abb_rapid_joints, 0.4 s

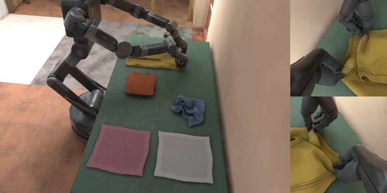R joints 62 6 -52 43 48 -51 -5, 667 -49 817, 0 0 -100, 86 51 1, 0, tips 14 39 125, 22 49 125, 5 50 126, -13 46 122, -28 49 109. L joints 64 15 -63 49 58 -49 0, 662 92 818, 0 0 -100, -87 49 0, 0, tips 15 -39 124, 22 -51 126, 3 -50 127, -12 -47 122, -28 -49 110. Torso joints 308. Base. Camera 600 -1527 1878, -9 73 -68, 99 14 2
T_ROB_R: MoveAbsJ [61.5,5.9,-51.5,43.1,48.0,-51.3,-4.7], vmax, fine, tool0;
T_ROB_R: g_MoveTo 0.0;
T_ROB_R: Set_thumb [14.0,38.6,124.5];
T_ROB_R: Set_index [22.4,49.0,125.3];
T_ROB_R: Set_middle [5.4,49.9,126.2];
T_ROB_R: Set_ring [-12.6,46.2,122.0];
T_ROB_R: Set_little [-27.7,48.6,109.4];
T_ROB_L: MoveAbsJ [63.6,14.8,-62.7,49.5,57.6,-48.8,-0.2], vmax, fine, tool0;
T_ROB_L: g_MoveTo 0.0;
T_ROB_L: Set_thumb [14.9,-38.6,124.2];
T_ROB_L: Set_index [21.7,-50.7,125.8];
T_ROB_L: Set_middle [3.4,-49.8,126.9];
T_ROB_L: Set_ring [-12.5,-47.0,122.1];
T_ROB_L: Set_little [-27.5,-49.5,109.6];
Set_torso [308.4];
Set_base [0.0,0.0,0.0];

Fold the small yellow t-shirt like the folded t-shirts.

T_ROB_R: MoveAbsJ [61.0,6.8,-51.7,45.3,47.4,-52.2,-3.4], vmax, fine, tool0;
T_ROB_R: Set_thumb [21.5,85.1,96.3];
T_ROB_R: Set_index [17.9,22.8,111.2];
T_ROB_R: Set_middle [5.1,34.2,117.8];
T_ROB_R: Set_ring [-12.6,46.4,122.1];
T_ROB_R: Set_little [-27.6,48.5,109.4];
T_ROB_L: MoveAbsJ [63.3,15.7,-62.9,51.5,56.9,-49.6,1.1], vmax, fine, tool0;
T_ROB_L: g_MoveTo 0.3;
T_ROB_L: Set_thumb [22.5,-82.9,96.6];
T_ROB_L: Set_index [17.7,-22.8,110.8];
T_ROB_L: Set_middle [5.7,-33.6,117.7];
T_ROB_L: Set_ring [-12.4,-46.8,122.0];
T_ROB_L: Set_little [-27.5,-49.4,109.6];
